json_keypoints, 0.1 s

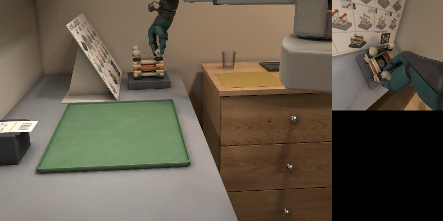R 648 -290 138, -18 14 -97, 82 -53 -23, 19, tips 14 30 121, 24 64 123, 7 64 123, -8 28 66, -17 31 57. Base. Camera -7 1170 431, 38 -87 -31, -92 -39 -2
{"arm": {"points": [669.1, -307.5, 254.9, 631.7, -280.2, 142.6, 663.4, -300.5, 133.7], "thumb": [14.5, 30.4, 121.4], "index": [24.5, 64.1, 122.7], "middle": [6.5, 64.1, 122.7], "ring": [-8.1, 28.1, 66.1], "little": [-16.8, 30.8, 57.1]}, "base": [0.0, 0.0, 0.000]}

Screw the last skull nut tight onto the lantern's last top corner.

{"arm": {"points": [658.8, -315.1, 255.2, 642.2, -280.3, 141.0, 653.0, -300.9, 135.6], "thumb": [19.5, 58.5, 108.3], "index": [21.9, 49.7, 118.0], "middle": [5.5, 48.0, 115.3], "ring": [-8.1, 28.4, 63.7], "little": [-16.5, 31.0, 57.5]}, "base": [0.0, -0.1, 0.000]}
